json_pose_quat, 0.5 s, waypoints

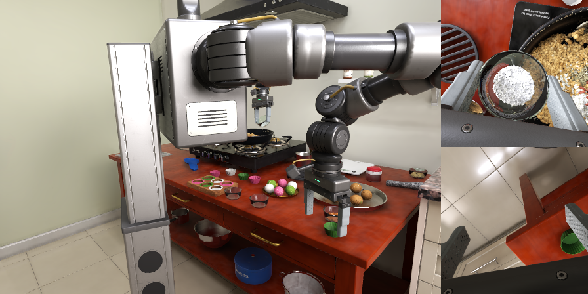R 301 -250 116, 0 0 -100, 0 100 0, 110. L 530 502 269, -12 -22 -97, -32 93 -17, 70. Base. Camera -141 -766 451, 32 92 -21, 94 -33 -4
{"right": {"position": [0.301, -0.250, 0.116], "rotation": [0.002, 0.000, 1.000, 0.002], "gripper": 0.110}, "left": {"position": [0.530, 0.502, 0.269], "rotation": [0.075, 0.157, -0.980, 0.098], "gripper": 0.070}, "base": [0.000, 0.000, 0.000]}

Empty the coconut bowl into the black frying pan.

{"left": {"position": [0.531, 0.608, 0.253], "rotation": [-0.058, 0.191, -0.972, 0.122], "gripper": 0.064}}
